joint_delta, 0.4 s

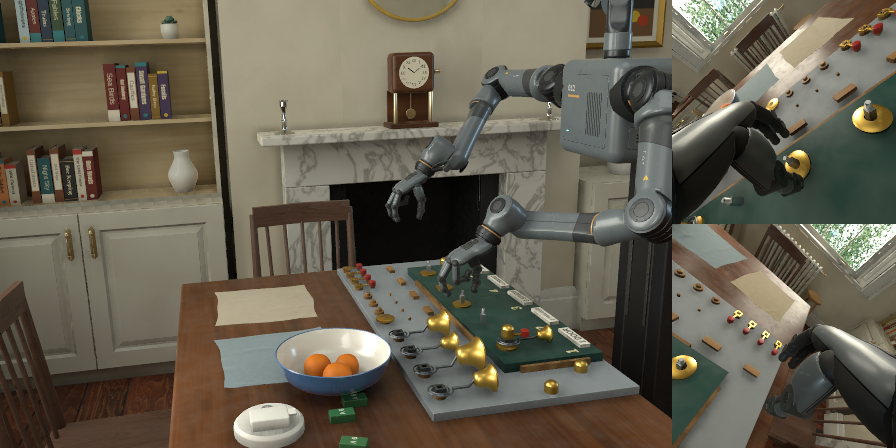R joints 36 91 -77 121 22 -33 79, 506 -322 182, -1 0 -100, 100 5 -1, 54, tips 17 11 123, 27 82 125, 6 82 125, -13 40 67. L joints 15 35 -62 106 -9 -69 77, 476 72 82, 3 0 -100, -100 -5 -3, 56, tips 17 -9 124, 27 -82 125, 6 -82 125, -13 -40 66. Torso joints 763. Base. Camera 1011 1602 654, -14 -96 -24, -99 15 -3

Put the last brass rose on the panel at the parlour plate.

R500501500501500500500499t500500500i500500500m500500500r500500500 L598479546418607523437498t500498500i500500500m500500500r500500500 B500500500
